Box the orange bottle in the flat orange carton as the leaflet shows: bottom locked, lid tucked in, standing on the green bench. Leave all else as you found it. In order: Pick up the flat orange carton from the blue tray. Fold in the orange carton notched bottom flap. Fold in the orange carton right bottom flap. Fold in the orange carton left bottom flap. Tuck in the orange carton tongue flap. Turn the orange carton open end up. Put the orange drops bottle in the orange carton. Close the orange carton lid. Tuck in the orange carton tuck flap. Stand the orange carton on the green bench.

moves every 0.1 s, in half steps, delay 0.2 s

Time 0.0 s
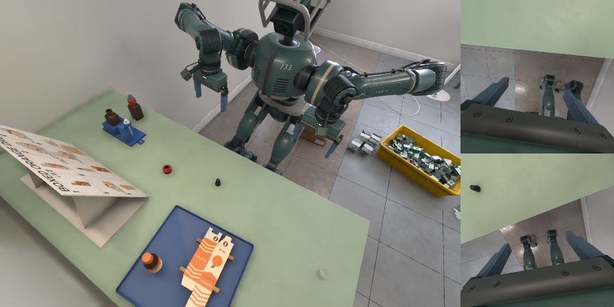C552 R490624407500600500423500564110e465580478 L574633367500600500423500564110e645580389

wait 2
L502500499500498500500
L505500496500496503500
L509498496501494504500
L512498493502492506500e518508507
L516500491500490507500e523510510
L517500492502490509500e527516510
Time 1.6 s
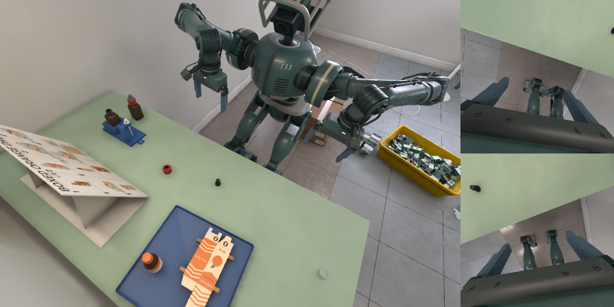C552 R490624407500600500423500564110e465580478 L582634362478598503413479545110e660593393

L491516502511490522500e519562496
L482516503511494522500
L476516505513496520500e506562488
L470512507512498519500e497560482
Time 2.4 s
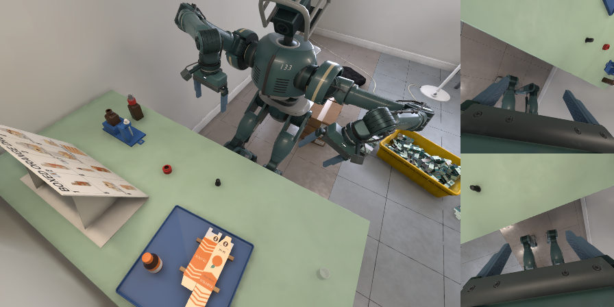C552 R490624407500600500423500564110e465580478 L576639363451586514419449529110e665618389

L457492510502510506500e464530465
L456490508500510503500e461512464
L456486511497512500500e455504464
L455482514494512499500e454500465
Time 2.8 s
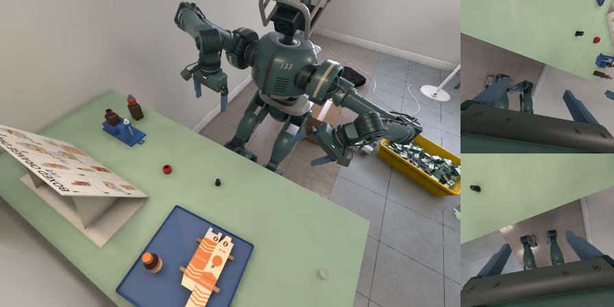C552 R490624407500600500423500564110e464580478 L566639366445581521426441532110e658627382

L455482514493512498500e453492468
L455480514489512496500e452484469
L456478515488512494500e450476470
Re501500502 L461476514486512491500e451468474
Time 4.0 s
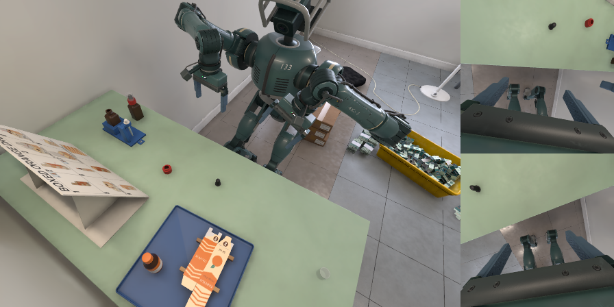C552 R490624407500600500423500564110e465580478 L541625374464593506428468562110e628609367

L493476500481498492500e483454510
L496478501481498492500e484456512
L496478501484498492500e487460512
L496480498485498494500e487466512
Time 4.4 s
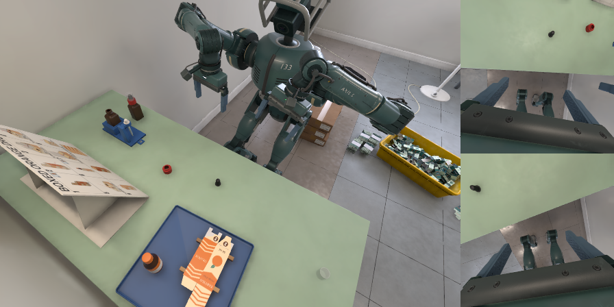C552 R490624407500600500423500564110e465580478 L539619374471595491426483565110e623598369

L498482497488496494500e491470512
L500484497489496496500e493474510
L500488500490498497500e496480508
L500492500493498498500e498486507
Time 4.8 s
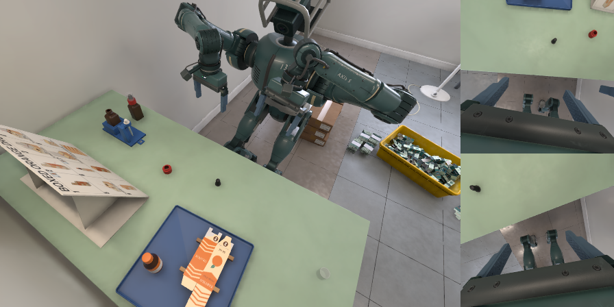C552 R490624407500600500423500564110e465580478 L538615374477595480424495565110e620590372

hold
L500498500499500498500
hold
hold
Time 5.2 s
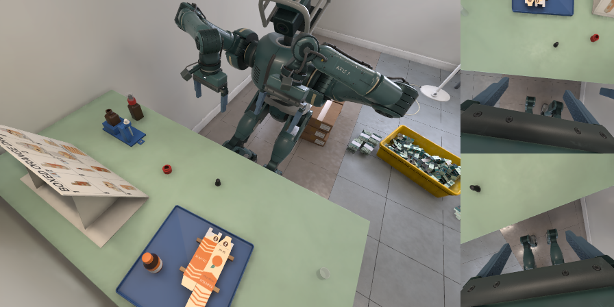C552 R490624407500600500423500564110e465580478 L538613374479594475423500564110e619587373

hold
B504499503
B513497509
B525495518
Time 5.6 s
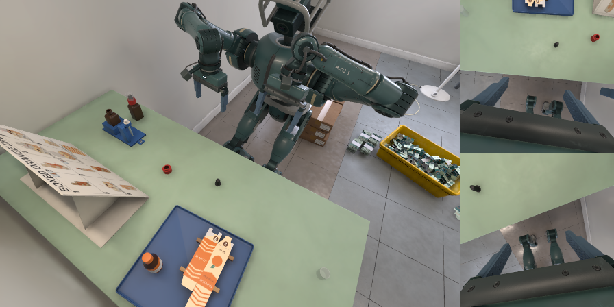C552 R490624407500600500423500564110e465580478 L538613374479594475423500564110e619587373

B538493526
B548491533
B556489538
B560489542
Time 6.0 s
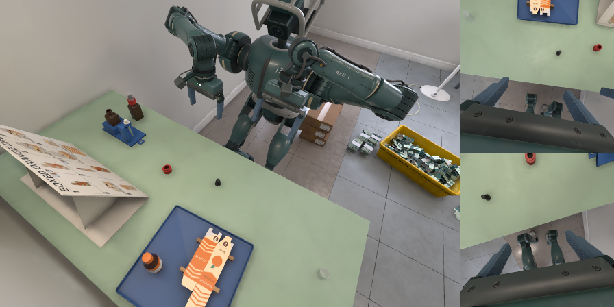C552 R485624394500600499419500559110e458580466 L536612364481594473419500559110e617587369

B561489543
B560489542
B556489540
B550491535
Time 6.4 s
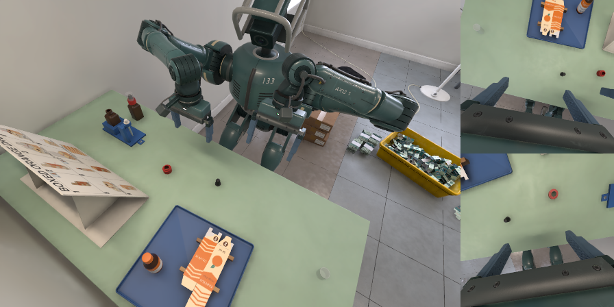C552 R478624370500600500413500550110e441580435 L532613345484594471413500549110e611587359

B541492529
B530494521
B517497513
hold
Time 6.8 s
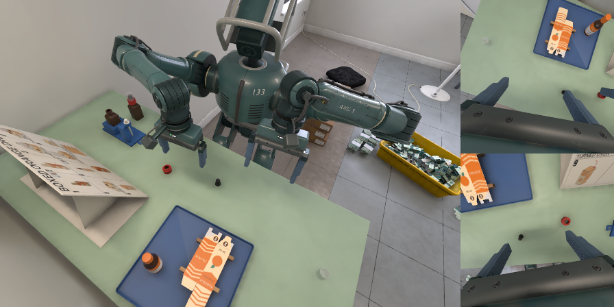C552 R474624345500600500408500540110e430580406 L530613327487595470408500540110e608587349

hold
hold
hold
hold
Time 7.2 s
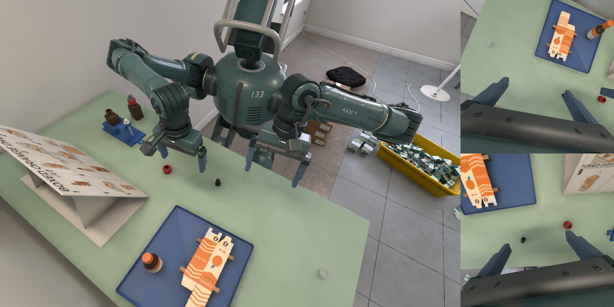C552 R474624341500600500407500538110e429580400 L530613324488594469407500538110e608587347

hold
R499496503496500495460 L483510481502502499483
R498490505492502490460 L464520458506502498500
R496486508488502485460 L447530440508502497500
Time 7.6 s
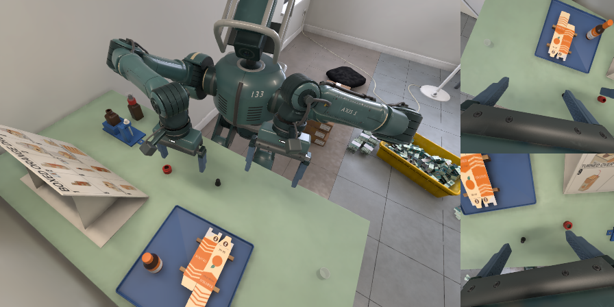C552 R474624340500600500407500538110e429580401 L530613324488594469407500538110e608587347

R495484510485502482460 L440534430508504497500
R496484512485502480460 L438536424507504495500e425508473
R495482510485502480460 L436538425507504495500e420508477
R495482510485502480460 L433538424508504497500e412514480
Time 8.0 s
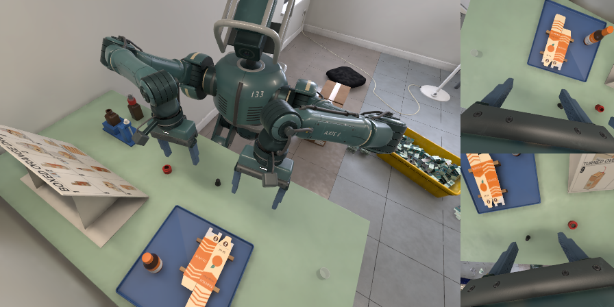C552 R473621342512599490409515538076e422581406 L518619309489596476408500540093e596589341

R495482510485502480460 L436538425508504497500
R495482510485502480460 L439540428506504498500
R495480510485502482500 L446544436504504499500
R496480512485502482500 L457554449502502499500
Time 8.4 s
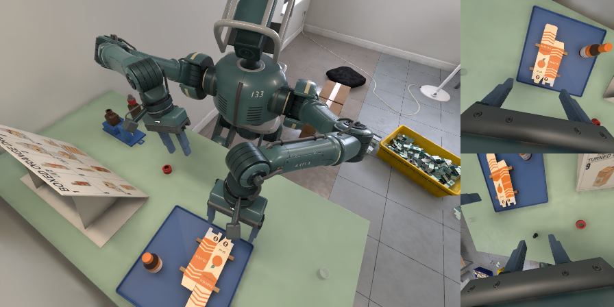C552 R472617344525595479413531537045e413584414 L506627295492598482409500542093e576592337

R496480512485502480500 L467562461502502499500
R495480510486504479500 L474568469
R495482510487502481500 L481568475498500501500
R497484510488502485500 L485560480
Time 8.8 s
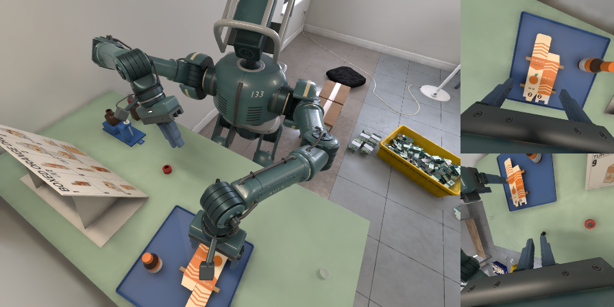C552 R471612347540585466420550533014e406588422 L495640283492599486411500545093e560599335

R496486508490502489500 L488546485
R497492503493500492500 L493526492e490506501
L497508497
R500500500500500500500
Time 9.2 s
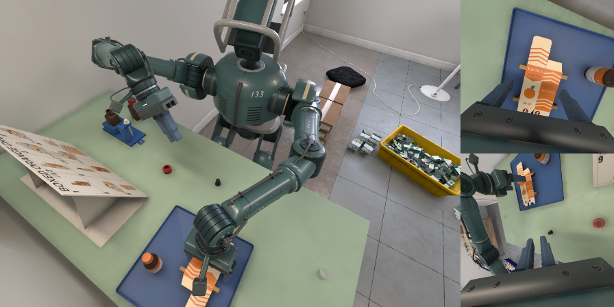C552 R470609349547578459426560530014e402592428 L492651279492599485410500545093e555607335

hold
hold
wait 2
L496514514499502496500
L491530524497504492500
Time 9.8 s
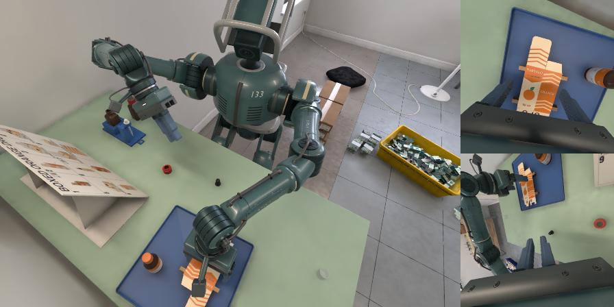C552 R470609349548577459427562530014e401593429 L492652279492598485410500544093e554606335

L491540518495502491500
L498540505495500491500
L501530502
L500518500
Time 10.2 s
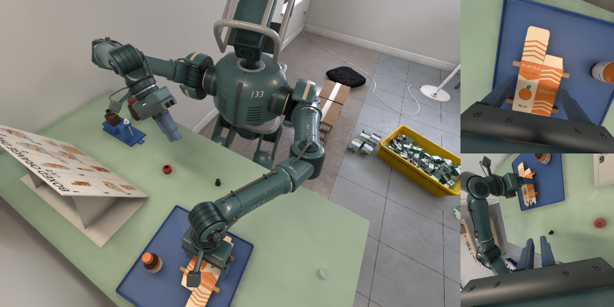C552 R470609349548577459427562530014e401593429 L490659282497598482411506546093e555608334

L500508500
hold
L500500500500500500497
hold
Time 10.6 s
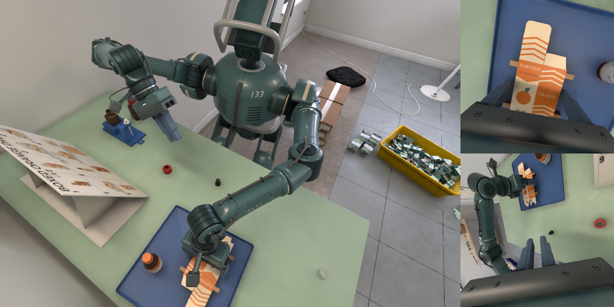C552 R470609349548577459427562530014e401593428 L490662282498598481411507546093e555610334

L500500500500500500497
hold
L500500500500500500497
hold
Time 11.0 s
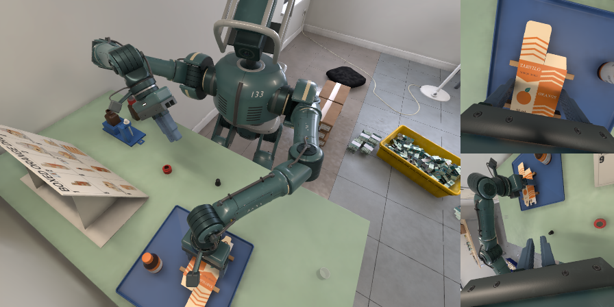C552 R470609349548577459427562530014e401593428 L491662282498598481411507546087e555610334

hold
L500496500504500505500
L500490500507500513500
L502488499508500516500
L502488499508500516500
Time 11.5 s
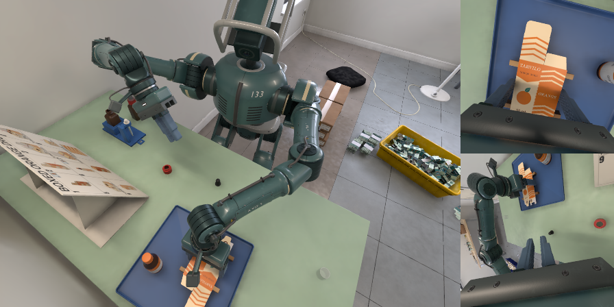C552 R470609349548577459427562530014e401593429 L490662282497598482411505546086e555610334

L500494500505500509497
hold
R500500500 L498502501500500500497
hold
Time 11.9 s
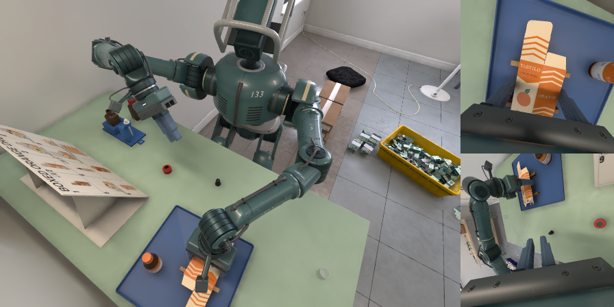C552 R470609349548577459427562530014e401593428 L491660282487598487411494546083e560610333

hold
hold
L500500500504500505496
L500498500506500511509
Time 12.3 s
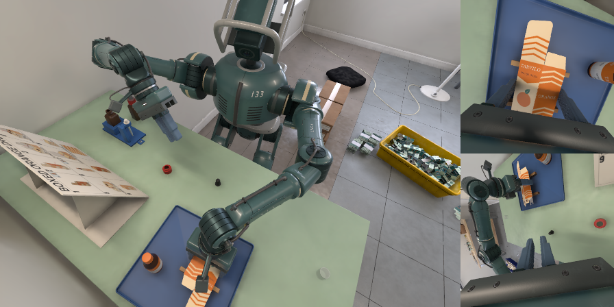C552 R470609349548577459427562530014e401593428 L491659282487598487411494546082e560610333

L500500500506500511497
L501498497505500509500
L504494499505500509500
L502498499505500509497
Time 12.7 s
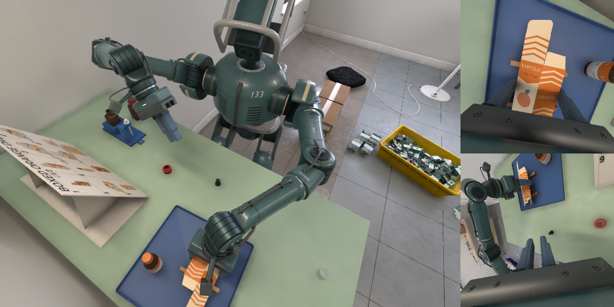C552 R470609349548577459427562530014e401593428 L491658282480598491412486545078e562611332

L501496497503500508500
L501498497501500504497
L500498500
L498500501500500500497
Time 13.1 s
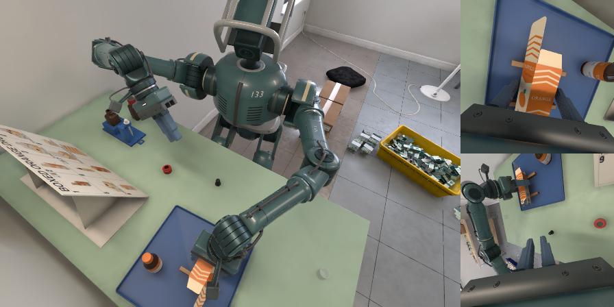C552 R470609349548577459427562530014e401593428 L491658282474596494413480545071e564612332

L500500500
L502500499500500500497
L504502499499500496494
L503506497493500487500
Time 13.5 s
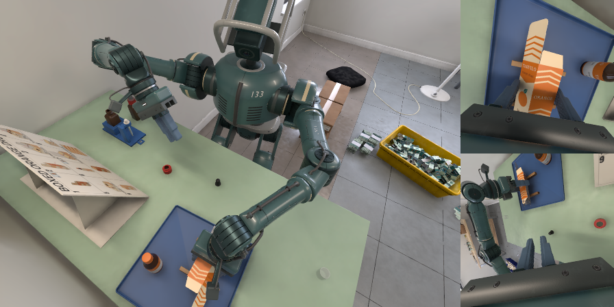C552 R470609349548577459427562530014e401593428 L492657282474596494413480545065e565612332

L507508495488500479495
L509508497488500477500
L508508497489500481500
L503504497494500489500
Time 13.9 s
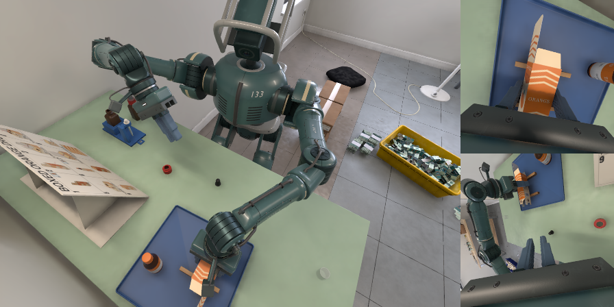C552 R470609349548577459427562530014e401593428 L493659281485598488412492546057e562611332

L500500500499500496500
hold
L500500500500500500491
hold
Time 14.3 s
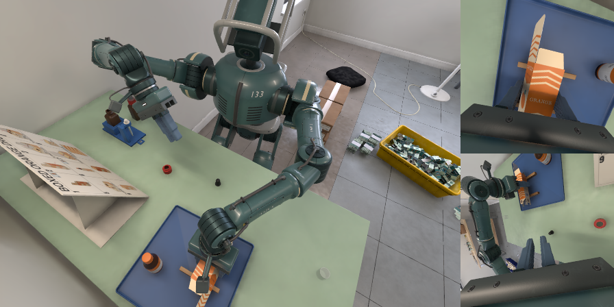C552 R470609349548577459427562530014e401593428 L493659281492598485411500546057e559610333

L500500500
hold
L500500500500500500494
hold
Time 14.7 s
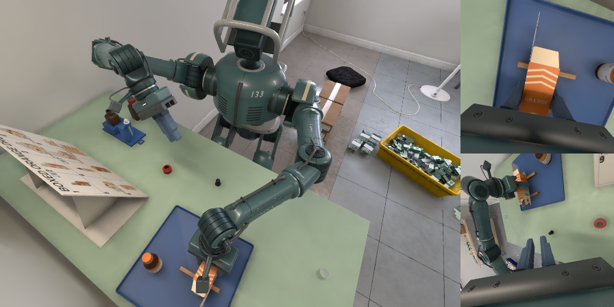C552 R470609349548577459427562530014e401593428 L493659281492598484411500546048e559610333

hold
hold
R504492494498498494500 L501472502
R509484490495494487500 L502444506
R511476488492492482500 L505420515503496501500
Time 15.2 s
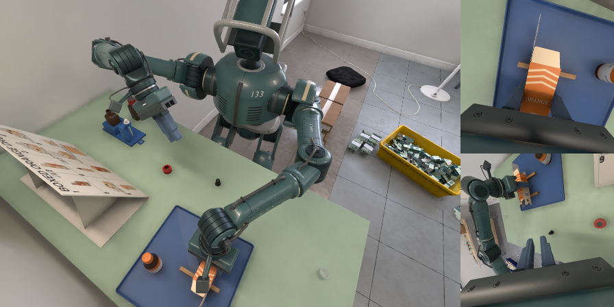C552 R470608349549577459427562529014e401593428 L493659281492599485411500546043e559610333

R511470483491492480500 L509410525503490503500e510452509
R513470483490490478500 L514410533506484504500e518450510
R516470484490490478500 L517420543508478506500e526458508
R514470485490490478500 L517438547513466508500
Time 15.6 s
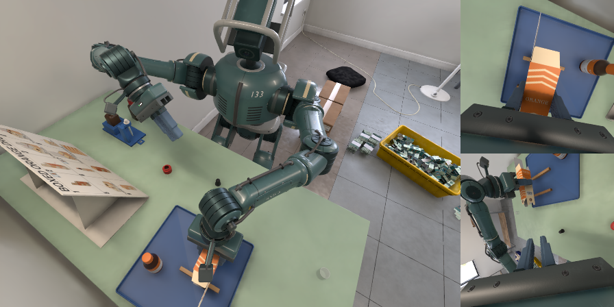C552 R473603346561567458435573521014e400596427 L495641285491599485409498541043e560602334

R513468483490490478500 L517454549517456511500
R513468483490490478500 L518470551519448512500
R513468483490490478500 L518476551522442514500
R514468485490492478500 L515480550522440515500e549492502
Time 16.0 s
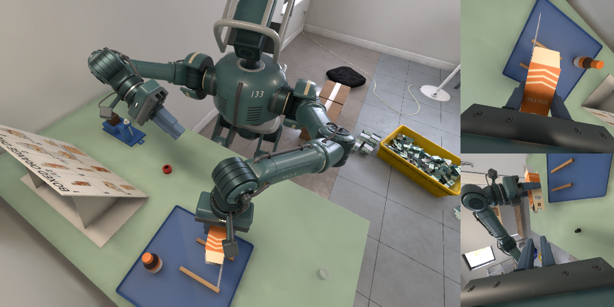C552 R476596342575552459447584511014e400599424 L499628295487599493402488514043e567595336

R514468485490492476500 L513478550522438515500e553490505
R514468485490490476500 L515478550524438515500e553494505
R513470483490490478500 L515478548524440515500e555496506
R514474485491490480500 L517478547522440514500
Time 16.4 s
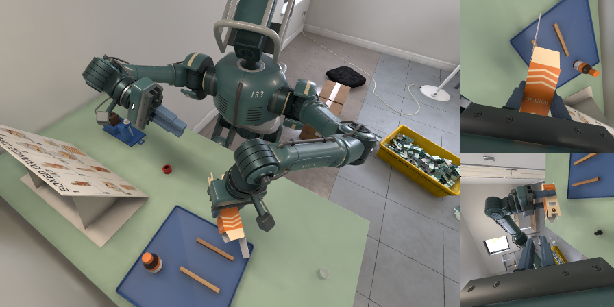C552 R478590339584538460460592503014e400604420 L502624305479598500406479472043e579593336

R514478487492492482500 L515478548522440514500
R518492485495494487500 L514478546522440515500
R523506486497496492500 L515478543522440515500
R525518487 L513482538519448512500
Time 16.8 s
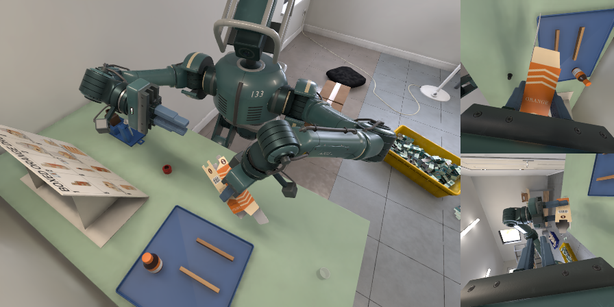C552 R481584335592520465476597493014e402608415 L506619317465594503436479426043e591593338

R525526487499500498500 L509486531514460510500e536492517
R523524488 L504492518508478506500
R520518491
R511510494 L499500498502500499500
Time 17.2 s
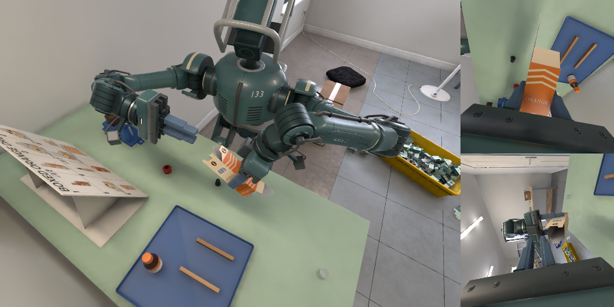C552 R487588332592517466479597492014e404611411 L508615325456590501467485407043e601592341

hold
L500500500
hold
hold
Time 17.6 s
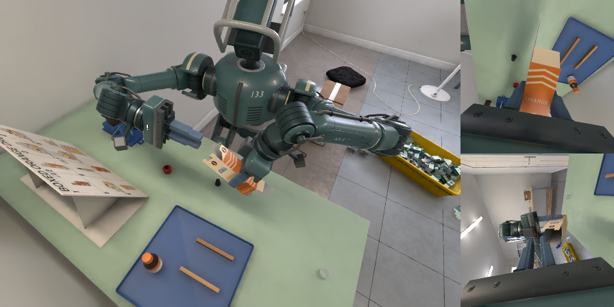C552 R489590331592517466479597492014e404612409 L508615325456590501468486406043e601591342

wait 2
R512502468e517490477
R525506438501498497500
R534516446
R532524472
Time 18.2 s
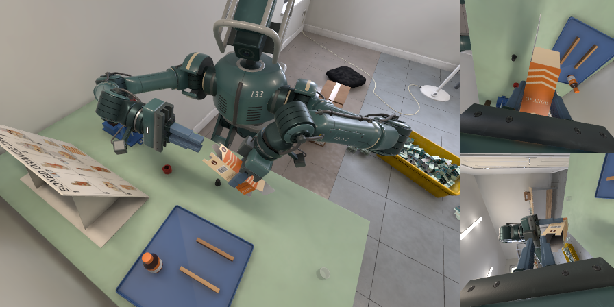C552 R490590329592517466479597492014e406611408 L508615325456590501468486406043e602592342

R526518502
R519512519
R515510524
R516510526
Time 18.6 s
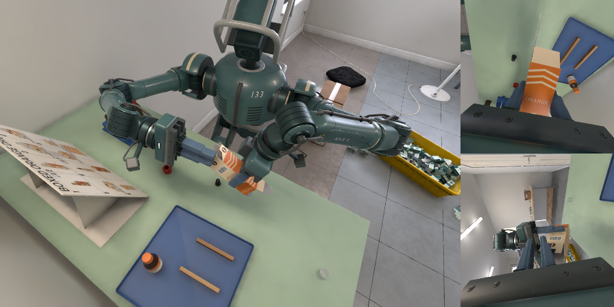C552 R497594322593516467480598492014e411613401 L508615325456590501468486406043e601592342

R516510522
R515510520
R513510512
R509508507
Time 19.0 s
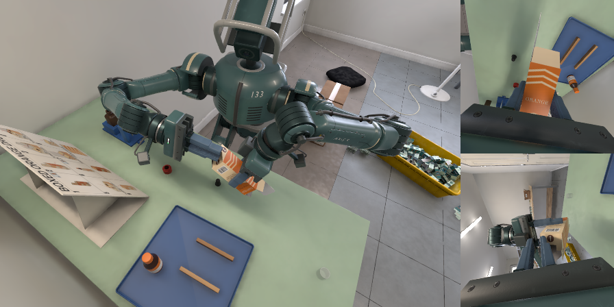C552 R501596327593516467480598492014e408613403 L508615325456590501468486406043e601592342

R501512504
R494516502501500502500
R492516501503502509500
R492514501507502519500
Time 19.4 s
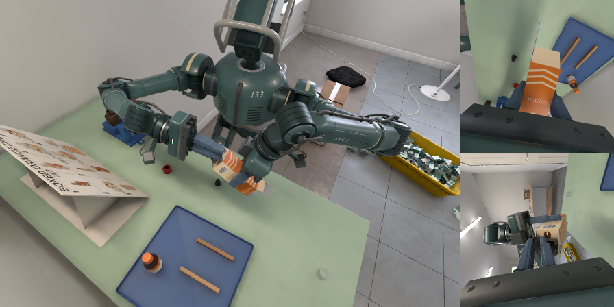C552 R502598329593516467480598492014e408614404 L508615325456590501468486406044e602592342

R494510502509504526500e506444506
R496510501511504532500e513434506
R499510503512504534500
R500510500512506534500
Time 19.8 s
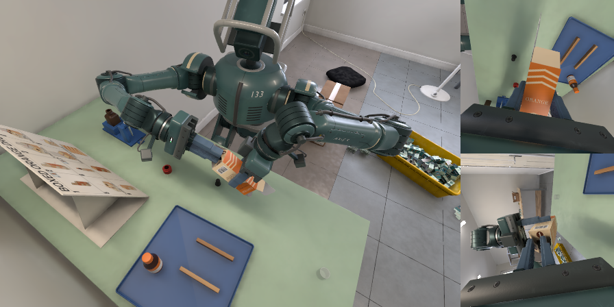C552 R500601329588532466465594498014e408608405 L508615325456590501468486406043e602591342

R499506498510506528500
R498502501507504519500
R489494506503502509500
R481484511500500500500
